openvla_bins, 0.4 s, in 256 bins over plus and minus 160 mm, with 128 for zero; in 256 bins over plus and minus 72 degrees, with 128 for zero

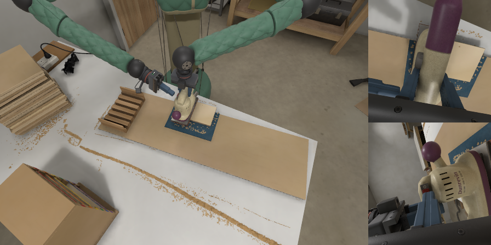R -58 -139 883, 81 57 -10, -16 38 91, 0. L 5 -143 899, 3 49 87, 94 29 -20, 34. Base. Camera 1669, -3 -49 -87

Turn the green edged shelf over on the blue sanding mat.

127 127 128 128 128 128 0 128 128 128 128 128 128 57 128 128 128
